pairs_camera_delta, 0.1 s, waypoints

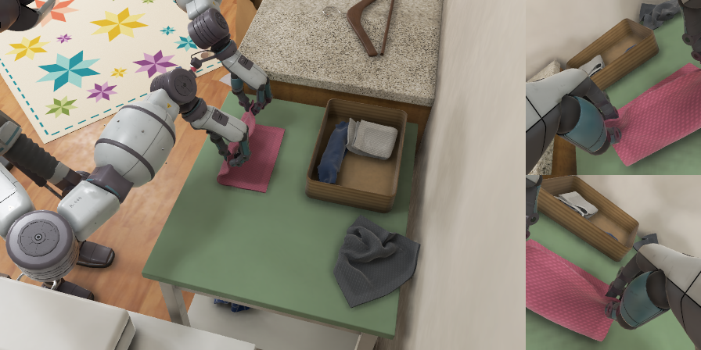R -83 -49 1338, 2 65 76, 97 17 -17, 0, tips 22 50 152, 30 71 154, 6 68 153. L -34 -194 1464, 2 66 75, -95 -22 21, 0, tips 22 -51 151, 30 -70 154, 6 -69 153. Camera 1079, -1 -65 -76

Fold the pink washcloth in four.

R: position x=+30 y=+14 z=+1 rotation rx=+0.2 ry=-0.9 rz=+0.8 thumb thumb_x=+1 thumb_y=+14 thumb_z=-5 index index_x=-1 index_y=-11 index_z=-4 middle middle_x=+1 middle_y=-2 middle_z=+0 | L: position x=+30 y=+14 z=+1 rotation rx=+0.2 ry=-0.9 rz=+0.7 thumb thumb_x=+1 thumb_y=-10 thumb_z=-4 index index_x=-1 index_y=+11 index_z=-4 middle middle_x=+0 middle_y=+2 middle_z=-1
